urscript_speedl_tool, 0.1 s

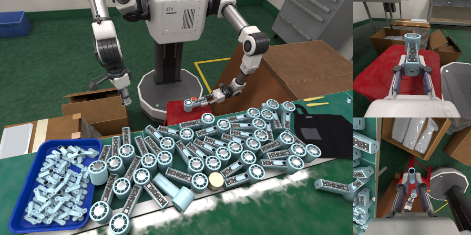R -175 587 514, 10 99 -10, -63 13 77, 13. L 201 841 742, -92 18 -34, -35 0 94, 26. Camera 1398, 5 80 59, 100 -6 0

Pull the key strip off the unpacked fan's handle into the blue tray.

speedl(in_tool([0.195, 0.018, -0.062, 0.03, 0.49, -0.49]), a=5) # right
rq_move(255) # right
speedl(in_tool([-0.087, 0.054, -0.078, 0.03, 0.36, -0.04]), a=5) # left
rq_move(211) # left
